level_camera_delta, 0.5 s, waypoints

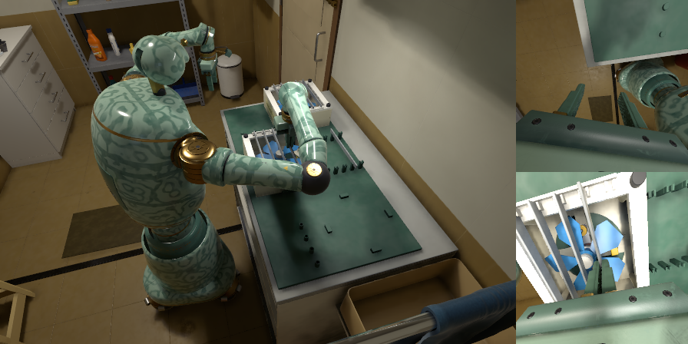R 86 708 800, -1 100 4, 97 0 22, 3. L -227 665 1166, 0 100 0, -12 0 -99, 60. Base. Camera 1659, -3 73 68, 100 4 0

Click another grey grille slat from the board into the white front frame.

R501505500496500499497 B500500500
